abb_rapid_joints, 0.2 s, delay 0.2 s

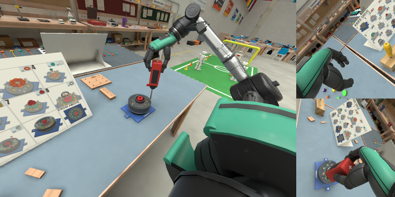R joints 113 98 -72 98 122 -94 -45, 390 -451 1064, 0 0 -100, 59 81 0, 33, tips 28 21 124, 21 71 125, 5 67 125, -10 43 56, -22 42 51. L joints 107 112 -58 115 115 -78 -10, 373 432 1121, 17 -6 -98, -92 34 -18, 40, tips 15 -19 125, 23 -75 126, 6 -74 125, -10 -41 66, -21 -39 60. Torso joints 183. Base. Head -50 31. Camera 147 -70 1240, 43 -66 -61, -76 -64 16
T_ROB_R: MoveAbsJ [112.7,98.1,-72.3,97.9,121.6,-94.1,-45.2], vmax, fine, tool0;
T_ROB_R: g_MoveTo 33.2;
T_ROB_R: Set_thumb [28.5,20.6,124.0];
T_ROB_R: Set_index [20.8,71.0,125.3];
T_ROB_R: Set_middle [4.8,66.6,124.7];
T_ROB_R: Set_ring [-9.9,43.4,55.6];
T_ROB_R: Set_little [-22.1,42.2,50.8];
T_ROB_L: MoveAbsJ [107.0,112.0,-57.7,115.4,115.2,-77.7,-10.4], vmax, fine, tool0;
T_ROB_L: g_MoveTo 40.3;
T_ROB_L: Set_thumb [14.7,-19.2,124.5];
T_ROB_L: Set_index [23.3,-74.7,125.7];
T_ROB_L: Set_middle [5.9,-74.3,125.2];
T_ROB_L: Set_ring [-9.7,-40.6,65.8];
T_ROB_L: Set_little [-20.9,-38.7,59.8];
Set_torso [183.1];
Set_base [0.0,0.0,0.0];
Set_head [-50.5,30.5];

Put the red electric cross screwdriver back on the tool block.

T_ROB_R: MoveAbsJ [112.7,97.2,-72.0,96.7,122.3,-95.6,-47.1], vmax, fine, tool0;
T_ROB_R: g_MoveTo 19.0;
T_ROB_R: Set_thumb [20.5,60.5,109.1];
T_ROB_R: Set_index [20.4,49.3,118.8];
T_ROB_R: Set_middle [5.4,52.0,117.8];
T_ROB_R: Set_ring [-10.1,43.5,55.4];
T_ROB_R: Set_little [-21.7,42.3,50.8];
T_ROB_L: MoveAbsJ [107.0,112.2,-57.8,115.4,115.3,-77.6,-10.5], vmax, fine, tool0;
T_ROB_L: g_MoveTo 40.1;
T_ROB_L: Set_thumb [14.8,-19.2,124.5];
T_ROB_L: Set_middle [5.4,-74.0,125.1];
T_ROB_L: Set_ring [-9.7,-40.7,65.6];
T_ROB_L: Set_little [-20.7,-38.6,59.8];
Set_base [-0.2,0.1,0.0];
Set_head [-50.4,30.5];
